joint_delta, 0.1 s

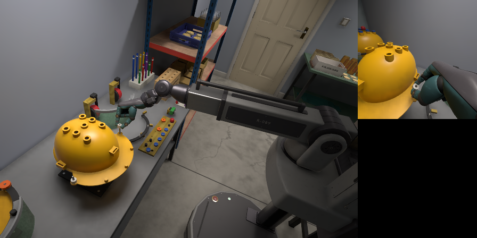R joints -4 84 105 38 -45 -9, 743 176 202, 2 54 -84, 99 9 8, 0, tips 16 39 122, 15 65 123, 7 32 70, -8 29 64, -17 31 56. Torso joints 689. Base. Camera 395 671 782, 18 -74 -65, -91 -38 18

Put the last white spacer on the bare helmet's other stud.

R501498499502501497501t500513495i501490498m500500500r500500499l501500500 B500500500
